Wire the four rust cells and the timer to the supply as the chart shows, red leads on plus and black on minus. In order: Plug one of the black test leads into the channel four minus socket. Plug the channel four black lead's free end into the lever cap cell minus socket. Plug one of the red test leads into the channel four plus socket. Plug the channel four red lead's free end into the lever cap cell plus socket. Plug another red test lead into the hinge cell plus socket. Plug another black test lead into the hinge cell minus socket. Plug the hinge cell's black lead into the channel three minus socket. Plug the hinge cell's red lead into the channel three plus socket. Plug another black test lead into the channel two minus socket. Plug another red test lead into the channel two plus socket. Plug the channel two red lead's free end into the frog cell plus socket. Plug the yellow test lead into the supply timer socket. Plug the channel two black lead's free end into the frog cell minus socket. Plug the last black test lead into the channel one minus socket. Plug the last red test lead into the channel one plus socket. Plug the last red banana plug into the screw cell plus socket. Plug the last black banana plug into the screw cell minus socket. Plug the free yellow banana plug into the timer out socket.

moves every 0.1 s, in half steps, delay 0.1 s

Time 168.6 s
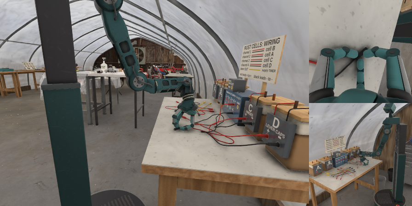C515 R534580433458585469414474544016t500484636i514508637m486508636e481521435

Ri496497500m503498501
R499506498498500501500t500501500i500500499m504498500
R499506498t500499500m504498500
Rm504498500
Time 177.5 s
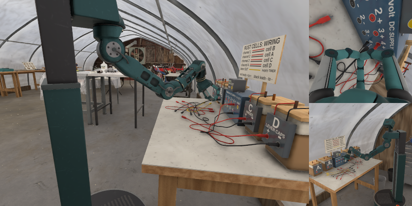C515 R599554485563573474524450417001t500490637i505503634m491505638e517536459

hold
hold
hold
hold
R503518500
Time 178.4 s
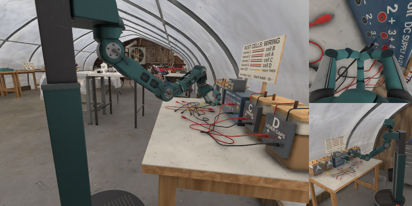C515 R602563485562573473524449417001t500490637i505503634m491505638e517538458

R530540495t500508494i495497496m511493491
R526520496t500509493i494496495m512493490
R517506499i493496495m513493490
R507500499t500508494i495497496m511493491
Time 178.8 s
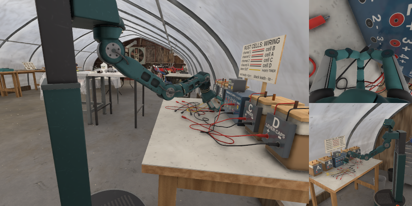C515 R608571484563573473524449417001t500490637i505503634m491505638e518536457

R503498500t500507495i496498497m510494492
hold
hold
hold
R509502498
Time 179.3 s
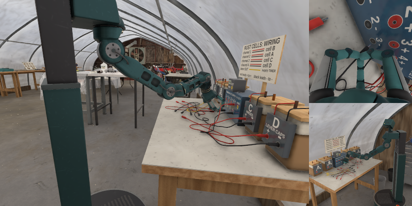C515 R609570484563573473524449417001t500490637i505503634m491505638e519535457

R516504497
R517502496
R513500497
R513496500
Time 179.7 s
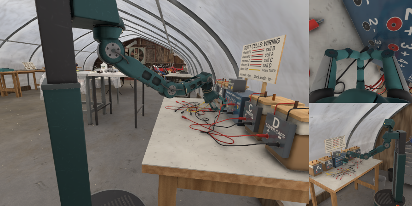C515 R611571483563573473524449417001t500490637i505503634m491505638e521533457

R513496500
R512496498
R516496497t500508495i495497497m511494492
R519498497t500509494i494497496m512493491
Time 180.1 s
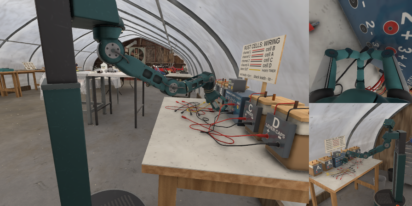C515 R613570483562574473525449417001t500490637i505503634m491505638e523530457

R519500497t500510493i493496495m513493490
R522496495
R526496494
R530498493
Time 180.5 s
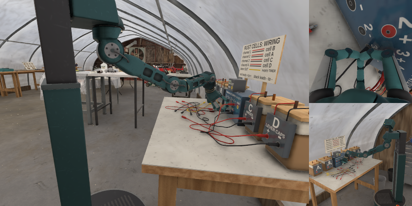C515 R615570484562574473525449417001t500490637i505503634m491505638e524527457

R529500494
hold
hold
R520500493
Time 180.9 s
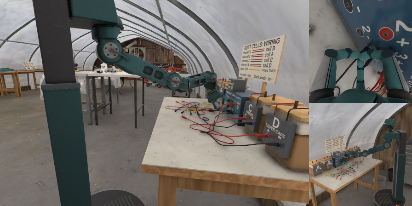C515 R616570483562574473525449417002t500490637i505503633m490506637e526523457

R510500494
R502500496
R495500497
R495500497
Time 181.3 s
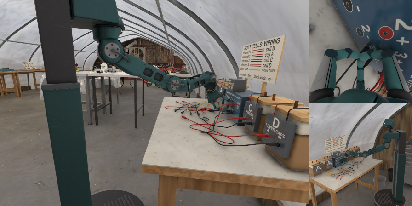C515 R616570483562574474525449417001t500490637i505503633m491505638e525527457

hold
Rt500509494i494497496
R497500500t500510493i493496495
hold
Rt500505495i498499497m508495492
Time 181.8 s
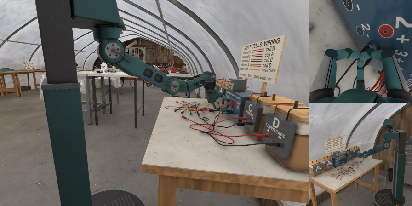C515 R615570483563573474524449417001t500490638i505503634m491505638e524528457

R497500500t500496497i506504500m498501496
Rt500490499i512507502m492505498
Rt500489501i512507503m490506499
Rt500492501
Rt500497500m496502501
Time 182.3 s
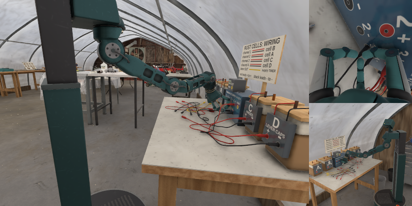C515 R615570483563573474524449417017t500482636i514508635m486508636e524528457

hold
R498496501
R490480506i502501501
R478464511
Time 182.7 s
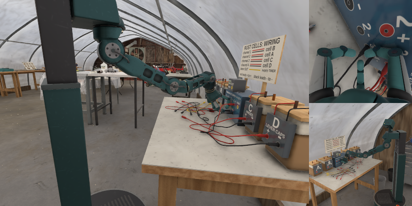C515 R615570483563573474524449417025t500479636i517510636m482511636e523528457

R473458512
R478464511
R488480505i499500500
hold
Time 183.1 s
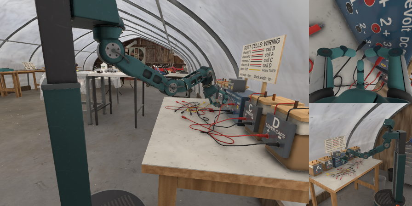C515 R610562486563573474525449417026t500479636i518511637m482511637e522530458

R500500500
hold
hold
hold
R500496500
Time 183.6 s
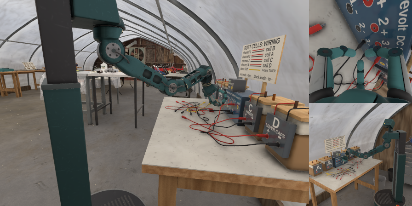C515 R609561486563573474524449417025t500479636i518510637m482511637e522530459

R500488500e500486500
R500476500e500474500
R500466500e500464500
R500456500e501458502
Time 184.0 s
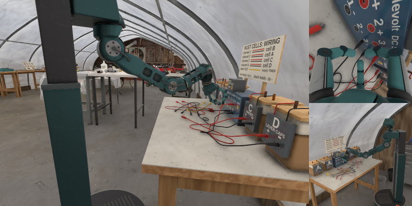C515 R610558486563573473524449417025t500479636i518510637m482511637e522527459

R500446500e503452500
R500450500e503454500
R500456500e500458500
R500460500e500460500
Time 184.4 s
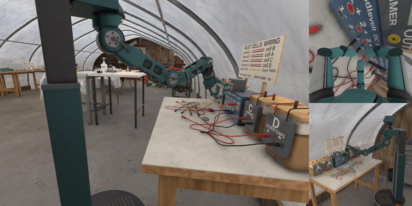C515 R610547486563573474524449417025t500479636i518510637m482511637e522518459

R500460500e500460500
R500460500e500460500
R499460498e500460500
R499460498e500458500
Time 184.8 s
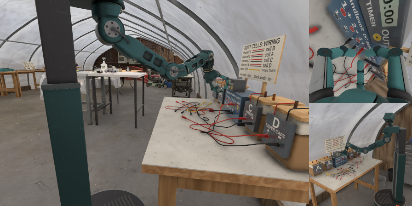C515 R610538486563573474524449417025t500479636i518510637m482511637e522509459

R500460500e500456500
R500456500e500456500
R500456500e500456500
R500456500e500456500
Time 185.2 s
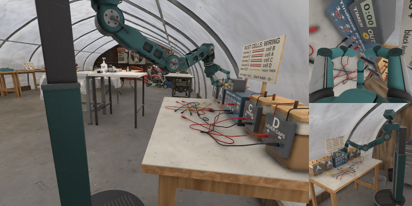C515 R610529486563573473524449417025t500479636i518510637m482511637e522499459

R500462500e500458500
R500470500e499462498
R500484500e499478498
hold
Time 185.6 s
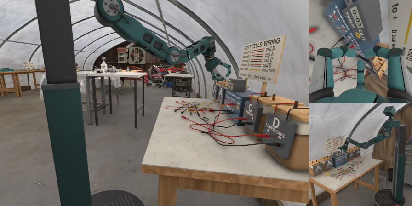C515 R610520486563573473524449417025t500479636i518510637m482511637e522490459

hold
hold
hold
hold
R480508496500488503500
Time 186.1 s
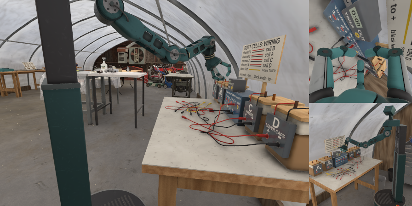C515 R610520486563573474524449417025t500479636i518510637m482511637e522489458

R461522491498474504500
R449536483495458507500
R445544481491446508500
R446546480489440509500
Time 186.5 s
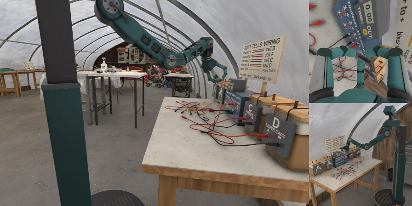C515 R602524484564575484541449424025t500479636i518510637m482511637e517498454

R452546478490438506500
R453546479493438495500
R453544479496438483500
R453542479492440478500
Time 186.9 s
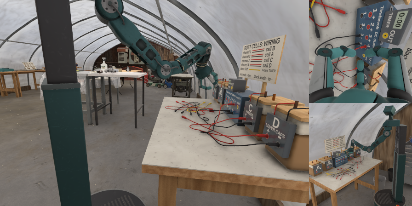C515 R591534480565575510570445455025t500479636i518510637m482511637e510509446

R455540481486442475500
R458540481482442476500
R459538483479442478500
R462538483475442480500
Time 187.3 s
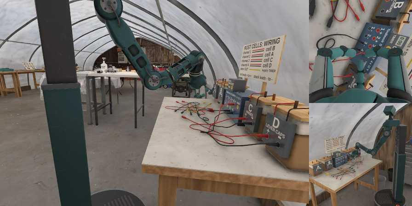C515 R581543477568565534571430494025t500479636i518510637m482511637e497520438

R462536483472442482500
R460536481471442488500
R460538481469442492500
R456542479471442496500
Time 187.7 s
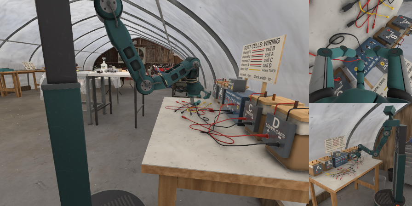C515 R572551473557565550554425537025t500479636i518510637m482511637e490525435

R455546478473442502500
R455550478475446508500
R458550478479450513500
R467548483486464517500
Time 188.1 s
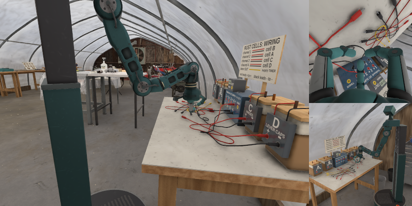C515 R562562468533577555530436571025t500479636i518510637m482511637e487526433

R480540488493480519500
R490526495496492514500
R497512500
R500502500498500501500
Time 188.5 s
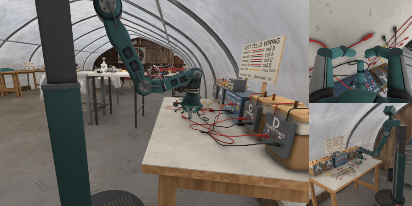C515 R556571465513583554523444580025t500479636i518510637m482511637e489525433

hold
hold
hold
R490510519500502506500
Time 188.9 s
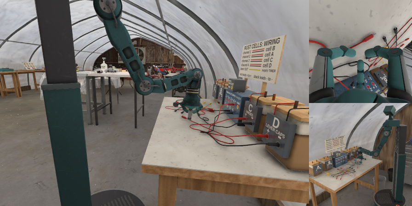C515 R556571465513583554524445580025t500479636i518510637m482511637e490525434

R480522538501502510500
R477524544502502514500
R479522537503502516500
R487520522499502517500
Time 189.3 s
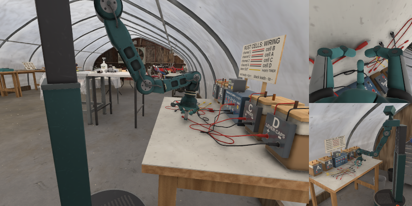C515 R552575473506584554529447579025t500479636i518510637m482511637e490524436

R497518505496502520500
R500514500494502521500
R501514502494500524500
R503514503492500525500
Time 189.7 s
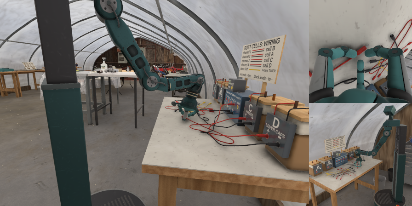C515 R551578474495586551538455581024t500481635i518510637m482511637e497521439

R501514502492502525500t500497503
R498512501494502524500
R498510501495502525500t500496503
R498508501494500524500t500500502i498499500m502499500
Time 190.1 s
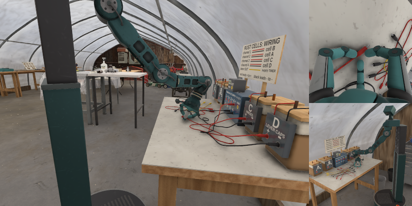C515 R551579474479586546546468583023t500482635i518510637m482510637e508512442

R496506501497500515500t500504501i495497500m504497500
hold
R496504498t500505500i495497500m504498500
Rt500504500i495497500m504498500
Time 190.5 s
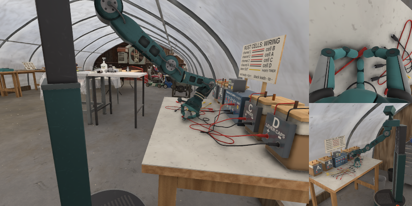C515 R551580474471585544549473583016t500485637i514508637m485509636e518502445

Rt500504500i495497500m504498500
Rt500499499i499500499m504498500
Rt500499499m504498500
Rt500501499i499499499m501500500
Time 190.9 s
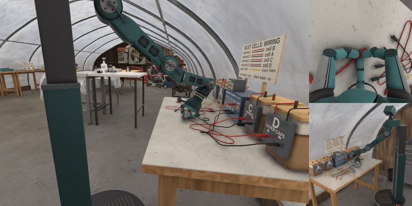C515 R550580474471585544549473583010t500486637i512507637m489507637e517502445

Rt500505498i495497497m504498497
Ri494497497
hold
R500502500499500498500m504498497
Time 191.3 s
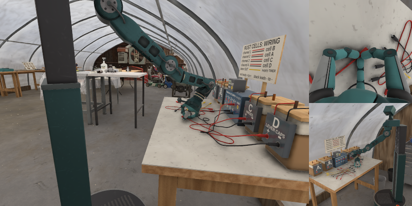C515 R551580474471585544549473583007t500487637i509505635m489506636e517502445

R500502500502500490500t500504497i497498499m505497496
R501500502506500482500t500503498i498499500m504498497
R498498501506500482500
R498500501504500489500t500504497i498499500m505497496
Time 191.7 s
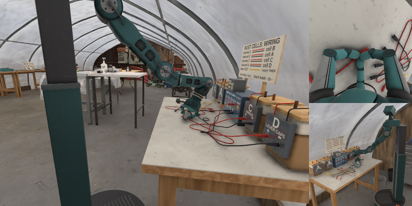C515 R551580474478586546546468583005t500488636i507504633m489506636e512509443

R500500500
Rt500505497i497498499m506496495
Rt500506496i496498498m507496494
Ri495497498m508495494
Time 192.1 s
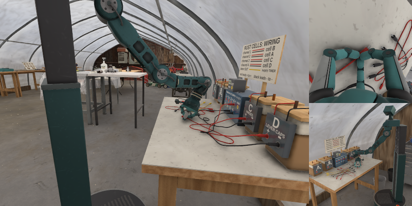C515 R551580474480586547545465582005t500488636i506504633m489506636e508512442

Rt500507495
hold
Rt500505497i497498499m507496495
hold
R505496503500500497500
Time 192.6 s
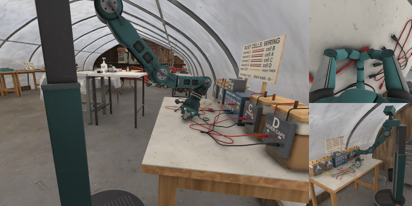C515 R551580474481586547545465582002t500489636i505503633m490506636e508512442

R522484507502500490500t500506497
R542468512504504480500
R564456519504518471500
R580450523503534463500t500506496i496498498m508496495
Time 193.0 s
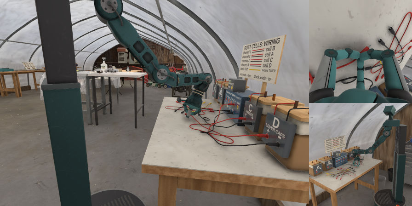C515 R558575476491587549544459580002t500490637i505503633m490506636e508512442

R585446522504546462500
R579444519507554462500
R571444516510556465500
R564442511514558470500
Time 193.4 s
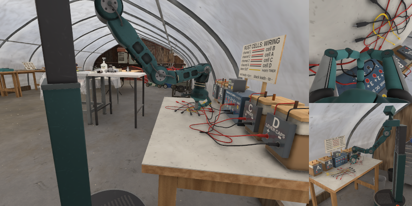C515 R577563481534581547555442560002t500490637i505503633m491505637e506514443

R556442505516558473500
R547444499519558479500
R536448496521560482500
R528450492525560484500
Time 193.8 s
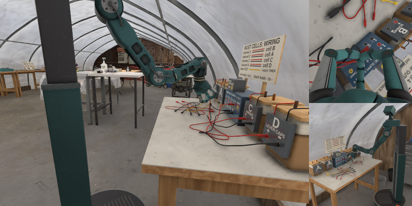C515 R590549482566567534562426524002t500490637i505503634m491505637e503515444

R519456492528558487500
R512462490529558491500
R505468488533558496500
R497476487534558500500
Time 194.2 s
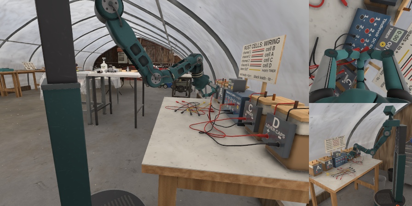C515 R594540479582555513557420480002t500490637i505503634m491505637e500517444

R490488488534556503500m508495494
R484500490535554507500
R476512494536554511500t500507495i495497497m509495493
R471524496533552514500t500508494i494496496m510494492
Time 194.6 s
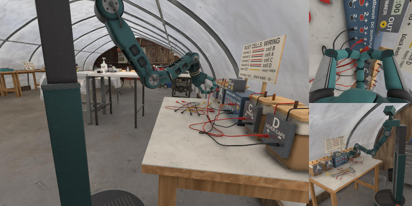C515 R591538476581558492542433439002t500490637i505503634m491505637e497519445

R466542497527546519500t500509494i493496495m511494491
R468550496521536522500
R476546497510524518500
R483538496503512513500t500507495i495497497m509495493
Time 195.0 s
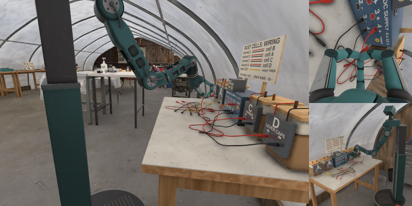C515 R584547475567571480527451417001t500490637i505503634m491505637e495521445

R492520499501504507500i496498498m508495494
hold
hold
hold
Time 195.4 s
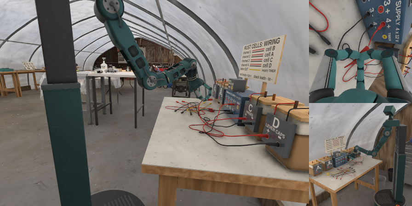C515 R582551475563574478526453416001t500490637i505503634m491505637e494521445

B506500500
B520500500
R503502500 B534500500
B541500500
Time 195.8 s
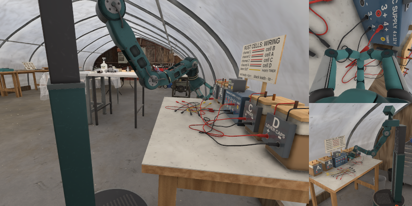C515 R586550477564574478526453416001t500490637i505503634m491505637e497521447

B539500500
B528500499
hold
hold
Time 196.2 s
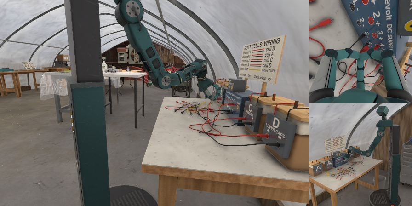C515 R601552486563575478526453416001t500490637i505503634m491505637e511521455

hold
hold
hold
hold
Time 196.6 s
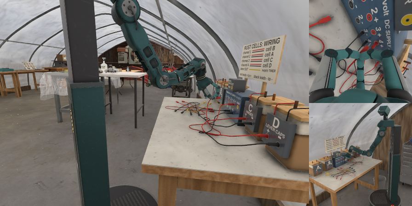C515 R599551485563574478526453416001t500490637i505503634m491505637e511521455

hold
hold
hold
hold
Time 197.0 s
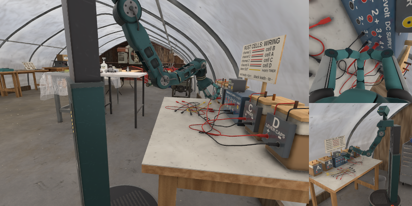C515 R599551485563574478526453416001t500490637i505503634m491505637e511521455

hold
R513518500
R521530497
R533530496
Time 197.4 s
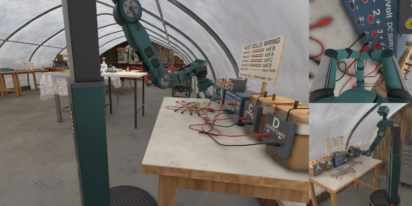C515 R601554485563574478526453416001t500490637i505503634m491505637e511521455

R541524496i494497496m509495493
R533514498i495497497
R518504500t500508495i494497496m510494493
R507500499t500507495i495497497m509495493
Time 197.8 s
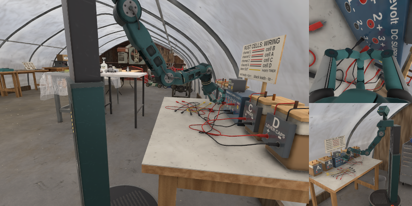C515 R608558484563574478526453416001t500490637i505503634m491505637e516518456

R503498500
Rt500507495
hold
hold
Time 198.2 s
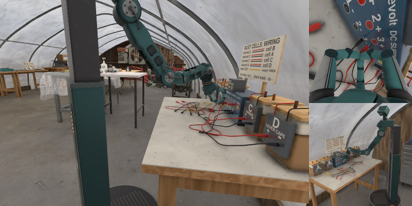C515 R609558484563574478526453416001t500490637i505503634m491505637e517517456

R503498497502504499500
R507496496502506499500
R509496495500506500500
R507498496500506500500
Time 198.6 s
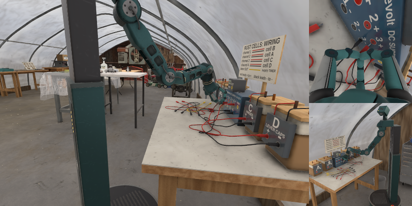C515 R610557484563574477523453415001t500490637i505503634m491505637e518517456

R509500498
R512500498
R513496500
R513494500
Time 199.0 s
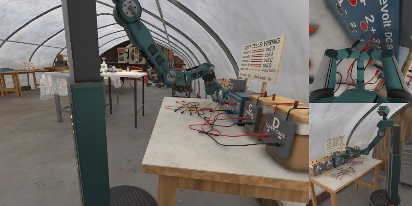C515 R612557483562574475521453414001t500490637i505503634m491505637e519515456

R513494500
R516494500t500508495i494497496
R520496499t500509494i493496495m511494492
R520498496t500509493i492496494m512493491
